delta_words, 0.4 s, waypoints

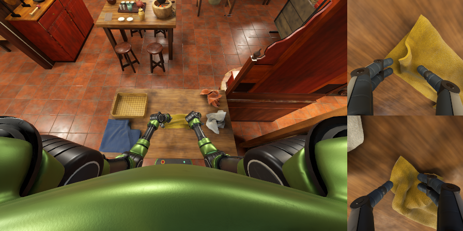R 183 980 371, 1 100 0, -72 0 -70, 51, tips 0 -34 145, 12 34 146, -12 33 146. L -66 980 360, 0 100 0, 77 0 64, 50, tips 0 34 145, 12 -33 146, -12 -33 146. Base. Head 0 66. Camera 1813, 0 91 41, 100 0 0

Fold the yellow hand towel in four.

R right 99 up 109 near 12 cw 4t500500500i500500500m500501500 L left 72 up 99 near 4 cw 4 close 1t500500500i500499500m500500500 B500500500 E501500
